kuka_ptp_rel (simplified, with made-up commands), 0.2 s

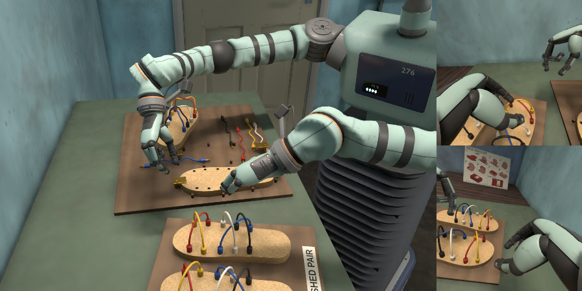R joints 81 56 -45 58 122 -75 26, 694 -236 165, -14 46 -88, 96 29 0, 12, tips 13 22 105, 13 57 105, 6 37 62. L joints 96 30 -64 69 88 -55 79, 659 -92 170, -10 -58 -81, -99 16 0, 14, tips 12 -20 105, 13 -58 105, 6 -36 62. Torso joints 172. Base. Camera 1087 258 632, -62 -56 -56, -67 74 0

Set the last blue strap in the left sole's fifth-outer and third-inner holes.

R: PTP_REL {A1 -0.94, A2 1.73, A3 -0.28, A4 2.03, A5 -1.93, A6 -1.31, A7 -3.82}
R: GRIP(12.4)
L: PTP_REL {A1 1.63, A2 2.75, A3 -1.70, A4 6.87, A5 -1.33, A6 -4.73, A7 7.21}
L: GRIP(15.3)
